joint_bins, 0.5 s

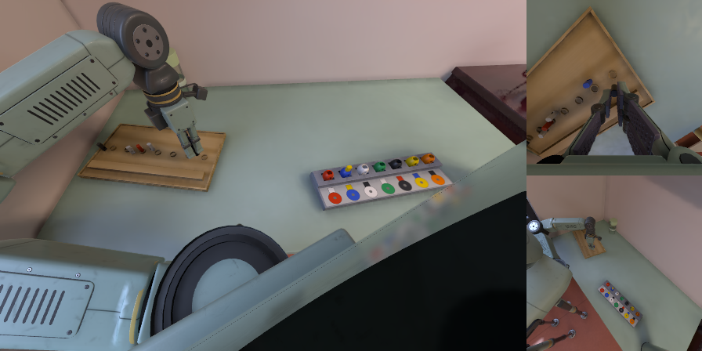R joints -65 105 66 123 64 101 8, 586 -4 75, 0 0 -100, -95 -32 0, 9. Torso joints 603. Base. Head -27 57. Camera 218 -31 428, 48 -24 -84, -45 -89 0

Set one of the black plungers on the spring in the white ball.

153 147 108 134 99 127 109 0 128 128 128 128 128 128
